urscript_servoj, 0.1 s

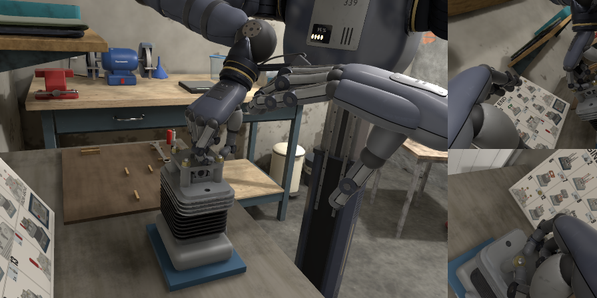R joints 92 20 -108 113 47 -78 102, 491 -6 1053, 0 -1 -100, 100 3 0, 8, tips 19 33 105, 17 66 108, 6 45 63, -11 42 56, -22 42 51. L joints 52 36 -27 64 120 -87 -74, 593 196 1166, 3 -65 -76, -3 76 -65, 96, tips 15 12 123, 21 -106 124, 4 -107 125, -13 -107 121, -28 -103 103. Torso joints 837. Base. Camera 895 336 1286, -72 -59 -36, -65 76 7
servoj([1.6011, 0.3451, -1.8904, 1.9697, 0.8154, -1.3611, 1.7741]) # right
rq_move(235) # right
set_thumb([0.019, 0.033, 0.105]) # right
set_index([0.017, 0.066, 0.108]) # right
set_middle([0.006, 0.045, 0.063]) # right
set_ring([-0.011, 0.042, 0.056]) # right
set_little([-0.022, 0.042, 0.051]) # right
servoj([0.9000, 0.6209, -0.4637, 1.1126, 2.0970, -1.5160, -1.2900]) # left
rq_move(0) # left
set_thumb([0.015, 0.012, 0.123]) # left
set_index([0.021, -0.106, 0.124]) # left
set_middle([0.004, -0.107, 0.125]) # left
set_ring([-0.013, -0.107, 0.121]) # left
set_little([-0.028, -0.103, 0.103]) # left
set_torso([0.837])
set_base([0.000, 0.000, 0.0000])

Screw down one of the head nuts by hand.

servoj([1.6395, 0.4696, -1.9471, 1.9805, 0.8300, -0.9648, 1.3166]) # right
rq_move(237) # right
set_index([0.017, 0.065, 0.109]) # right
set_middle([0.006, 0.044, 0.064]) # right
set_ring([-0.011, 0.043, 0.056]) # right
set_little([-0.021, 0.042, 0.051]) # right
servoj([0.8973, 0.6195, -0.4642, 1.1078, 2.0961, -1.5165, -1.2963]) # left
set_thumb([0.016, 0.012, 0.123]) # left
set_middle([0.004, -0.106, 0.125]) # left
set_little([-0.028, -0.105, 0.103]) # left
set_torso([0.839])
set_base([0.000, 0.000, 0.0001])
